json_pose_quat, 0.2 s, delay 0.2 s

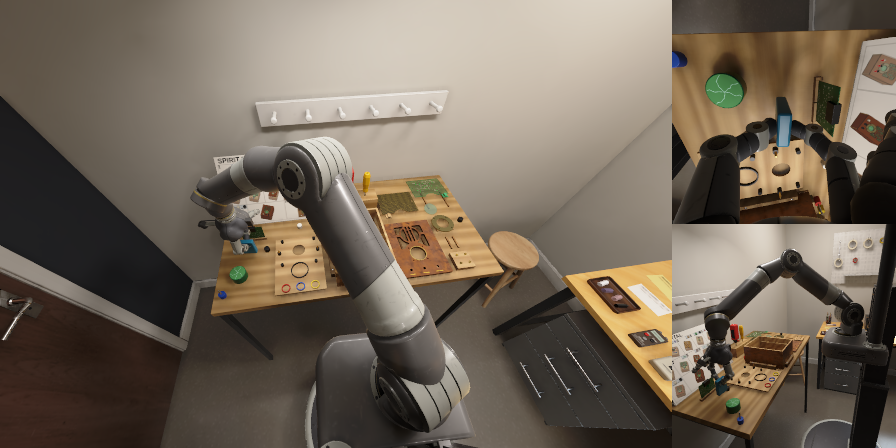R 552 439 105, 14 -1 -99, 99 -5 14, 11, tips 0 -19 174, 30 126 155, 0 16 176, -30 126 155. Base. Head -5 50. Camera 16 150 823, 63 -6 -77, -9 -100 0
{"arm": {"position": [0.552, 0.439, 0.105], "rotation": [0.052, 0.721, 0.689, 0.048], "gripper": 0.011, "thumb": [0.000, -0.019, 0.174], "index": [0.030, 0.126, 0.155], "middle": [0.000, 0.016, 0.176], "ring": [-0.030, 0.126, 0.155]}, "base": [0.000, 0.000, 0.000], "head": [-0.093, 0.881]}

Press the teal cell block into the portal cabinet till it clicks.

{"arm": {"position": [0.558, 0.357, 0.153], "rotation": [0.062, 0.714, 0.696, 0.033], "gripper": 0.000, "thumb": [0.000, 0.017, 0.153], "middle": [0.000, -0.035, 0.141]}, "head": [-0.094, 0.881]}
